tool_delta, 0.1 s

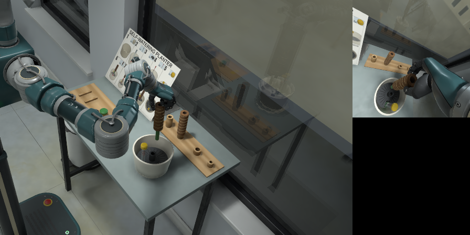R 58 994 1127, 0 100 1, 95 0 31, 35, tips 15 20 125, 24 69 125, 6 70 125, -10 41 62, -21 39 57. Base. Camera 1313, 8 68 73, 99 -12 0

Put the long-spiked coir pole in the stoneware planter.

R476484505501499502485t500504499i500498500m500499500r500500500l500500500 B500500500
